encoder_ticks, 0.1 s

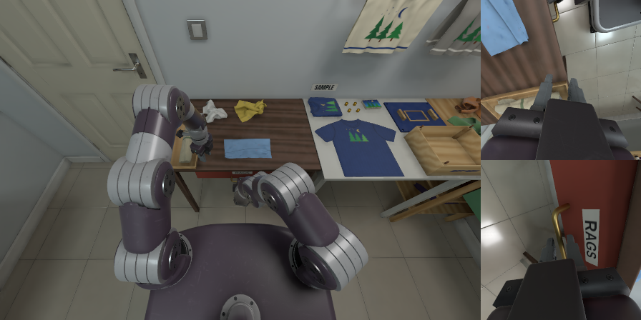R joints -35 71 68 29 44 -36 -101, 475 -7 677, 70 0 -71, 71 -1 70, 23. L joints -4 43 20 87 0 29 -112, 496 162 904, 1 0 -100, -91 43 -1, 32. Torso joints 765. Base. Head 0 57. Camera 13 1 1627, 54 0 -84, 0 -100 0
1647,2861,2826,2373,2550,1641,902,23,2007,2539,2275,3034,2049,2383,777,32,765,0,0,2048,2049,2700

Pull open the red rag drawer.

1652,2885,2805,2363,2550,1648,894,23,2007,2539,2275,3034,2050,2384,777,32,765,0,0,2048,2050,2700
